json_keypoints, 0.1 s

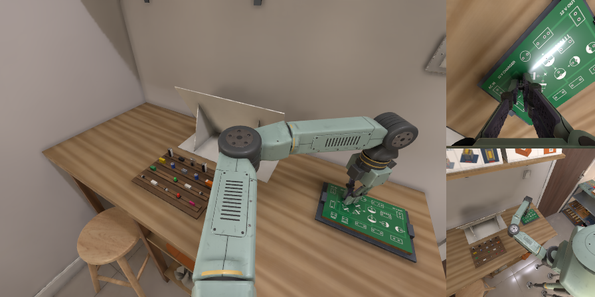R 632 -392 42, 0 -1 -100, -96 -27 0, 9. Base. Camera 242 1 540, 78 1 -62, 1 -100 0
{"arm": {"points": [631.8, -390.7, 161.9, 645.7, -387.7, 41.9, 618.1, -395.3, 42.0]}, "base": [0.0, 0.0, 0.000]}

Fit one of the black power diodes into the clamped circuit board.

{"arm": {"points": [631.8, -390.7, 161.1, 652.4, -385.7, 41.1, 611.3, -397.4, 41.1]}, "base": [-0.1, -0.2, 0.000]}
